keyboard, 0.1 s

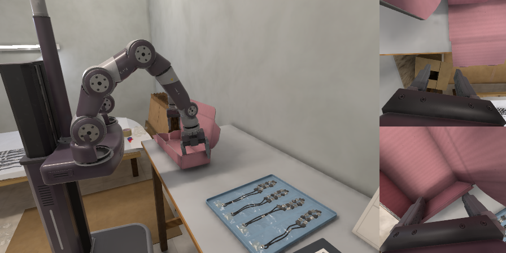R 16 448 841, 14 99 4, 99 -14 5, 89. L -110 470 1292, -1 100 -1, -98 -1 -19, 58. Base. Camera 503, -1 34 94, 100 3 0

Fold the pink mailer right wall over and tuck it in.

R> x1
